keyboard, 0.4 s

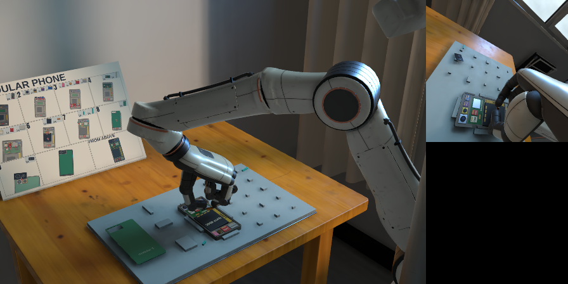R -9 717 1056, 0 100 -2, 96 0 29, 1, tips 24 51 155, 26 82 157, 9 64 89, -14 60 80, -31 60 73. Camera 1511, 0 45 89, 100 0 0

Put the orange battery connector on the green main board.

> a18 w8 q15 x1
